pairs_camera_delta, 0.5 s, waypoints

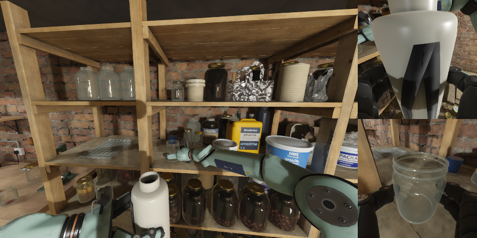R -41 212 754, -62 17 77, 76 -12 64, 78, tips 0 -50 176, 15 49 178, -15 52 177. L -87 298 378, 88 16 46, 43 17 -89, 100, tips 0 63 177, 15 -60 178, -15 -59 178. Camera 392, 0 -98 -18

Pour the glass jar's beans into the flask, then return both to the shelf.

R: position x=+1 y=+1 z=+0 rotation rx=+0.0 ry=+0.0 rz=-0.1 grip=+4 thumb thumb_x=+0 thumb_y=-3 thumb_z=+0 index index_x=+0 index_y=+3 index_z=+0 middle middle_x=+0 middle_y=+3 middle_z=+0 | L: position x=+0 y=-1 z=-1 grip=-15 thumb thumb_x=+0 thumb_y=-24 thumb_z=-1 index index_x=+0 index_y=+19 index_z=-1 middle middle_x=+0 middle_y=+20 middle_z=-1
